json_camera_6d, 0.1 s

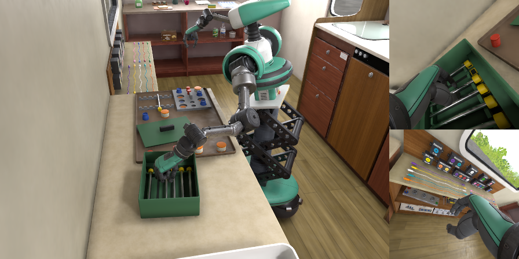R -25 -545 1961, 0 84 54, -97 -14 21, 30, tips 15 25 124, 24 69 125, 7 69 125, -10 40 66, -21 39 60. L -103 183 1100, -1 85 52, 99 -5 9, 5, tips 15 -33 124, 16 -61 125, 6 -44 71, -10 -40 63, -21 -39 57. Base. Camera 779, 0 -84 -54
{"right": {"position": [-0.025, -0.545, 1.961], "rotation": [-0.255, 0.516, -0.818, -0.967, -0.140, 0.213], "gripper": 0.030, "thumb": [0.015, 0.025, 0.124], "index": [0.024, 0.069, 0.125], "middle": [0.007, 0.069, 0.125], "ring": [-0.010, 0.040, 0.066], "little": [-0.021, 0.039, 0.060]}, "left": {"position": [-0.103, 0.183, 1.100], "rotation": [-0.104, -0.520, 0.848, 0.995, -0.049, 0.092], "gripper": 0.005, "thumb": [0.015, -0.033, 0.124], "index": [0.016, -0.061, 0.125], "middle": [0.006, -0.044, 0.071], "ring": [-0.010, -0.040, 0.063], "little": [-0.021, -0.039, 0.057]}, "base": [0.000, 0.000, 0.000]}

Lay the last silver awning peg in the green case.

{"right": {"position": [-0.025, -0.545, 1.961], "rotation": [-0.255, 0.516, -0.818, -0.967, -0.140, 0.213], "gripper": 0.030, "thumb": [0.015, 0.024, 0.124], "index": [0.024, 0.069, 0.125], "middle": [0.007, 0.069, 0.125], "ring": [-0.010, 0.040, 0.066], "little": [-0.021, 0.039, 0.060]}, "left": {"position": [-0.103, 0.165, 1.089], "rotation": [-0.104, -0.520, 0.848, 0.995, -0.049, 0.092], "gripper": 0.005, "thumb": [0.015, -0.033, 0.124], "index": [0.015, -0.060, 0.125], "middle": [0.006, -0.044, 0.072], "ring": [-0.010, -0.040, 0.065], "little": [-0.021, -0.039, 0.060]}, "base": [0.000, 0.000, 0.000]}
